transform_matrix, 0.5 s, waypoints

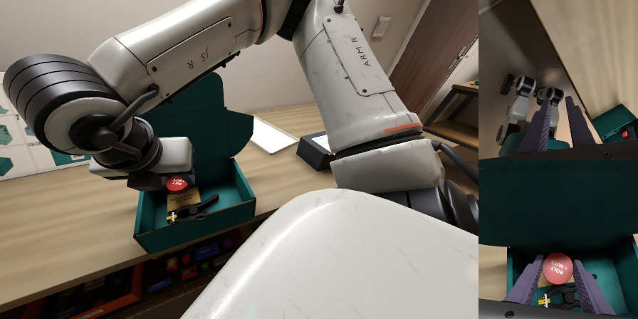R 401 -173 84, 35 -36 -86, -70 -71 1, 51. L 475 268 151, -18 -43 -89, 66 -72 21, 26. Base. Head -50 39. Camera 125 -66 357, 50 -60 -63, -77 -64 0
right matrix: 0.615 -0.705 0.353 0.401 -0.607 -0.709 -0.359 -0.173 0.504 0.007 -0.864 0.084; gripper: 0.051
left matrix: 0.729 0.659 -0.184 0.475 0.544 -0.722 -0.428 0.268 -0.415 0.212 -0.885 0.151; gripper: 0.026
base: 0.000 0.000 0.000
head: -0.874 0.680

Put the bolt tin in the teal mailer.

right matrix: 0.615 -0.704 0.354 0.401 -0.607 -0.710 -0.357 -0.172 0.503 0.005 -0.864 0.041; gripper: 0.063
left matrix: 0.729 0.659 -0.185 0.475 0.544 -0.722 -0.428 0.268 -0.415 0.211 -0.885 0.151
head: -0.873 0.679
